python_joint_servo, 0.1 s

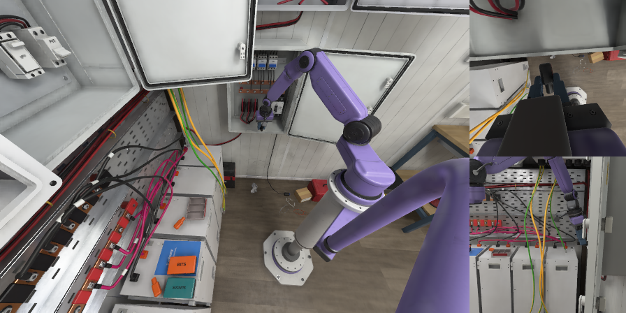R joints 45 -40 56 93 -26 20 56, 561 -167 189, 22 -17 -96, -60 -80 0, 24. Camera 41 488 775, 53 -44 -72, -64 -77 0
arm.servo_j([0.786, -0.700, 0.970, 1.615, -0.453, 0.348, 0.971])
arm.gripper.move(0.024)

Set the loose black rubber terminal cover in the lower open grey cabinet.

arm.servo_j([0.758, -0.612, 1.050, 1.451, -0.409, 0.423, 0.946])
arm.gripper.move(0.020)
